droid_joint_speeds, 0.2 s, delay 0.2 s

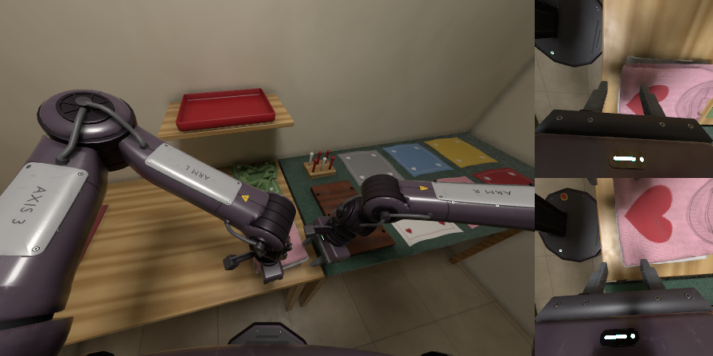R joints 105 58 -121 130 -53 1 -127, 354 -131 103, 1 33 -95, 96 25 9, 52. L joints 106 7 -113 121 -67 -1 126, 319 0 100, 9 2 -100, 96 25 10, 52. Torso joints 729. Base. Head 0 45. Camera 137 -2 642, 70 0 -71, 0 -100 0

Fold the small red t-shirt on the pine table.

[0.22, 0.10, 0.13, -0.09, -0.31, 0.46, -0.04, 0.53, 0.19, 0.56, 0.12, 0.35, -0.08, 0.33, -0.18, 0.53, -0.001, 0.000, 0.000, 0.00, 0.00, 0.00]
